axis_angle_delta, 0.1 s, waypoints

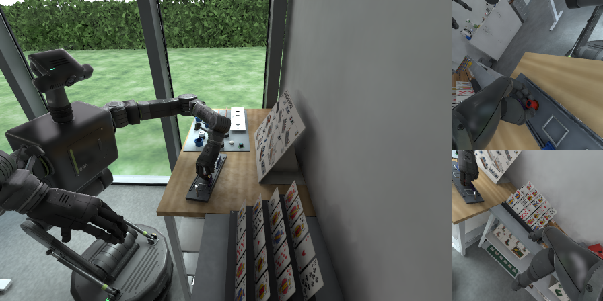R 450 -298 232, 1 0 -100, 88 48 1, 96, tips 15 -12 123, 21 106 124, 4 106 125, -13 107 122, -28 104 102. L 494 177 35, 3 4 -100, 25 97 5, 11, tips 15 -33 124, 24 -61 125, 6 -57 125, -10 -43 56, -22 -42 51. Base. Camera 837 -506 654, -29 78 -55, 94 33 -3

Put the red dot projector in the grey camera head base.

right position: 0.0 -0.1 0.0; rotation: -0.04 0.42 -0.91 0.2
left position: 0.2 -0.3 1.0; rotation: -0.84 -0.55 0.01 0.3; gripper: 0.0; thumb: -0.2 -2.1 -0.8; index: -0.2 1.0 -0.3; middle: 0.0 0.4 -0.2; ring: 0.0 0.0 0.0; little: 0.1 0.0 0.0
base: 0.1 -0.1 0.0
